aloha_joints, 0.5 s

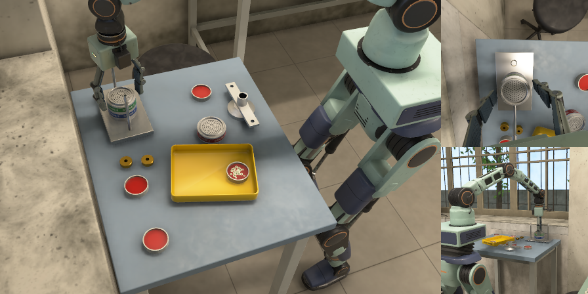R joints 13 60 -4 61 4 58 54, 654 -172 74, 0 0 -100, -95 -32 0, 92. Torso joints 404. Base. Camera 733 699 929, -24 -58 -78, -95 32 5
[0.229, 1.053, -0.078, 1.070, 0.076, 1.016, 0.943, 0.67, 0.404, 0.000, 0.000, 0.000]

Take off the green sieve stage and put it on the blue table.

[0.229, 1.054, -0.078, 1.069, 0.076, 1.016, 0.943, 0.47, 0.404, 0.000, 0.000, 0.000]
